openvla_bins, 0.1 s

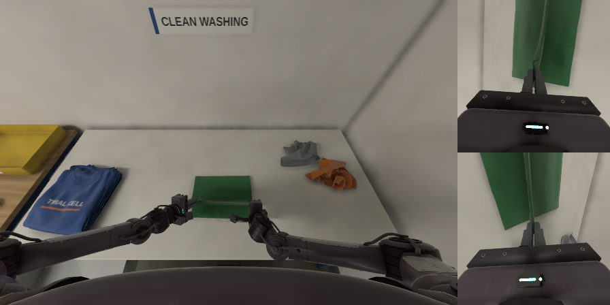R 105 240 785, -1 -7 100, 0 -100 -7, 3. L -159 225 796, 42 -7 91, 0 100 7, 4. Base. Head 0 52. Camera 1640, 0 -61 -79

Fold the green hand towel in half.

128 129 128 128 128 128 14 128 128 128 128 128 128 0 128 128 128 128 128
